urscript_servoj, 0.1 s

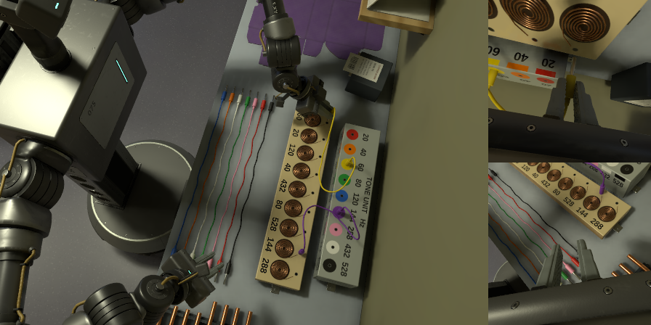R joints 109 74 -97 128 -53 10 95, 478 -301 212, 39 55 -74, 82 -57 0, 22. L joints 105 29 -124 103 -44 -38 -23, 680 224 102, 74 1 -67, -1 100 0, 13. Torso joints 669. Base. Camera 571 -389 1138, -9 35 -93, 97 26 0
servoj([1.9077, 1.2996, -1.7002, 2.2274, -0.9252, 0.1714, 1.6639]) # right
rq_move(204) # right
servoj([1.8264, 0.5058, -2.1664, 1.7997, -0.7766, -0.6715, -0.3943]) # left
rq_move(226) # left
set_torso([0.669])
set_base([0.000, 0.000, 0.0000])

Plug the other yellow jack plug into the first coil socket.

servoj([1.8146, 0.5020, -2.1672, 1.7940, -0.7702, -0.6749, -0.3969]) # left
rq_move(255) # left
set_base([0.000, 0.000, 0.0001])
